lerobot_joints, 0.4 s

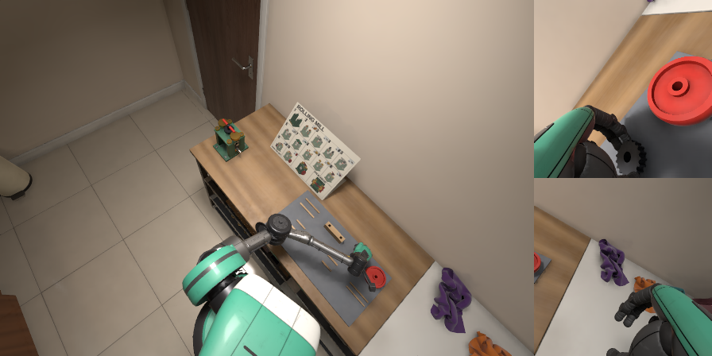R joints 122 107 -95 129 75 -83 36, 373 -427 253, 0 0 -100, 97 -26 0, 35, tips 15 22 124, 24 71 126, 7 72 125, -10 40 66, -21 39 60. L joints 72 2 -82 71 31 -77 58, 558 -89 30, 3 17 -99, -98 18 1, 35, tips 15 -20 124, 23 -71 126, 6 -69 125, -10 -40 59, -21 -40 53. Torso joints 308. Base. Camera 44 66 1187, 35 31 -88, 76 -64 7
{"right_j1.pos": 122.2, "right_j2.pos": 106.9, "right_j3.pos": -95.3, "right_j4.pos": 128.9, "right_j5.pos": 75.2, "right_j6.pos": -82.5, "right_j7.pos": 35.9, "right_grip.pos": 36, "right_thumb_x.pos": 14.7, "right_thumb_y.pos": 22.0, "right_thumb_z.pos": 124.3, "right_index_x.pos": 23.8, "right_index_y.pos": 71.5, "right_index_z.pos": 125.9, "right_middle_x.pos": 6.5, "right_middle_y.pos": 72.0, "right_middle_z.pos": 125.4, "right_ring_x.pos": -9.8, "right_ring_y.pos": 39.9, "right_ring_z.pos": 65.8, "right_little_x.pos": -21.5, "right_little_y.pos": 39.0, "right_little_z.pos": 59.6, "left_j1.pos": 71.5, "left_j2.pos": 2.3, "left_j3.pos": -82.1, "left_j4.pos": 70.9, "left_j5.pos": 30.7, "left_j6.pos": -77.0, "left_j7.pos": 58.3, "left_grip.pos": 36, "left_thumb_x.pos": 14.8, "left_thumb_y.pos": -20.5, "left_thumb_z.pos": 124.3, "left_index_x.pos": 23.4, "left_index_y.pos": -71.0, "left_index_z.pos": 125.6, "left_middle_x.pos": 6.4, "left_middle_y.pos": -69.3, "left_middle_z.pos": 125.1, "left_ring_x.pos": -9.6, "left_ring_y.pos": -40.3, "left_ring_z.pos": 58.5, "left_little_x.pos": -21.2, "left_little_y.pos": -40.0, "left_little_z.pos": 53.0, "t1.pos": 308.1, "forward.pos": 0.0, "left.pos": 0.0, "turn_left.pos": 0.0}

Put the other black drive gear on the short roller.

{"right_j1.pos": 122.3, "right_j2.pos": 106.9, "right_j3.pos": -95.3, "right_j4.pos": 129.0, "right_j5.pos": 75.2, "right_j6.pos": -82.6, "right_j7.pos": 36.0, "right_grip.pos": 36, "right_thumb_x.pos": 14.9, "right_thumb_y.pos": 22.0, "right_thumb_z.pos": 124.3, "right_index_x.pos": 23.8, "right_index_y.pos": 71.5, "right_index_z.pos": 125.9, "right_middle_x.pos": 6.6, "right_middle_y.pos": 72.1, "right_middle_z.pos": 125.3, "right_ring_x.pos": -9.8, "right_ring_y.pos": 39.8, "right_ring_z.pos": 65.8, "right_little_x.pos": -21.3, "right_little_y.pos": 39.0, "right_little_z.pos": 59.7, "left_j1.pos": 70.7, "left_j2.pos": 18.6, "left_j3.pos": -75.6, "left_j4.pos": 91.1, "left_j5.pos": 36.8, "left_j6.pos": -79.5, "left_j7.pos": 61.7, "left_grip.pos": 21, "left_thumb_x.pos": 16.8, "left_thumb_y.pos": -44.5, "left_thumb_z.pos": 118.3, "left_index_x.pos": 21.8, "left_index_y.pos": -57.8, "left_index_z.pos": 122.5, "left_middle_x.pos": 6.2, "left_middle_y.pos": -58.3, "left_middle_z.pos": 121.6, "left_ring_x.pos": -10.6, "left_ring_y.pos": -41.8, "left_ring_z.pos": 56.5, "left_little_x.pos": -21.2, "left_little_y.pos": -41.1, "left_little_z.pos": 51.3, "t1.pos": 308.3, "forward.pos": 0.0, "left.pos": -0.1, "turn_left.pos": 0.0}
